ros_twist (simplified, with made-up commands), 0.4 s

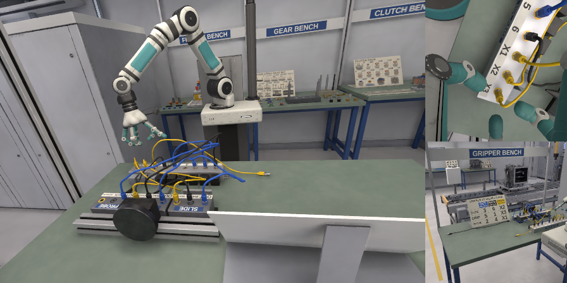R 412 -332 150, 11 16 -98, 86 -52 1, 46, tips 0 -31 133, 114 -37 128, 18 25 133, -19 25 133, -112 -36 130. Base. Camera 1152 87 473, -90 -14 -41, -10 99 -11

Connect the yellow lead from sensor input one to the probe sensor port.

twist: {linear: {x: -0.068, y: -0.007, z: 0.006}, angular: {x: -0.09, y: 0.04, z: 0.02}}
gripper: {position: 0.049}
thumb: {thumb_x: 0.000, thumb_y: 0.000, thumb_z: 0.000}
index: {index_x: -0.010, index_y: 0.002, index_z: 0.012}
middle: {middle_x: 0.000, middle_y: 0.000, middle_z: 0.000}
ring: {ring_x: 0.000, ring_y: 0.000, ring_z: 0.000}
little: {little_x: 0.000, little_y: 0.000, little_z: 0.000}
cmd_vel: {linear: {x: 0.000, y: 0.000}, angular: {z: 0.000}}
